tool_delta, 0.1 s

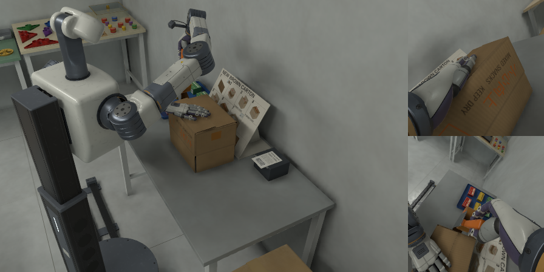R -89 740 1594, -3 98 -21, -36 19 91, 18, tips 14 30 123, 24 61 127, 8 63 127, -10 43 56, -22 42 51. L -62 988 1417, 44 89 -9, -89 45 8, 31, tips 56 -104 74, 27 -146 94, 4 -154 102, -17 -145 97, -40 -123 85. Base. Camera 1154, 0 59 80, 100 0 0

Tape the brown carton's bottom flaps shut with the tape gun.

R497492502510500501485t510539481i494470486m496473485r500499500l501499501 L499509513493502498497t501501501i500503504m500506506r501512512l499503503 B500500500
